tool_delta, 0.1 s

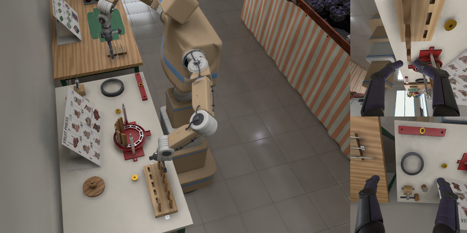R -400 1222 1566, 0 100 0, 29 0 -96, 126, tips 0 -74 146, 0 74 147. L -69 1376 864, -14 86 48, -96 0 -29, 24, tips 0 20 146, 0 -20 146. Base. Camera 1537, 1 77 64, 100 -1 0

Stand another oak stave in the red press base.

R500500500i500500500 L499500501500500500501i500500500 B500500500
